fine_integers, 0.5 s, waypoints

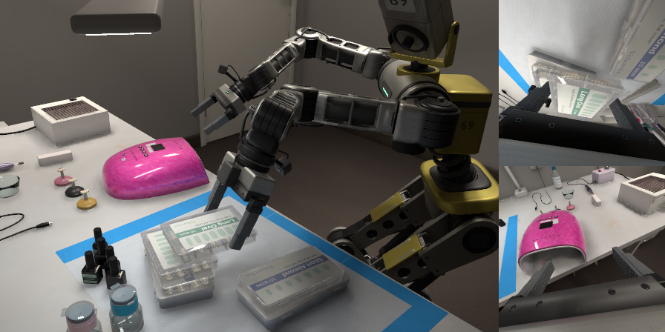R 606 -40 108, 77 35 -53, 46 -88 9, 110. L 472 502 116, 39 24 -89, -53 85 0, 104. Camera 367 1191 576, 8 -89 -44, -100 -8 0
60648,-3954,10754,-25269,-6801,-14356,10980,47214,50169,11649,-7384,25677,1764,10368

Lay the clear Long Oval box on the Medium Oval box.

60650,-3957,10755,-25259,-6795,-14369,11000,53068,49124,9841,-7001,25741,1664,10112
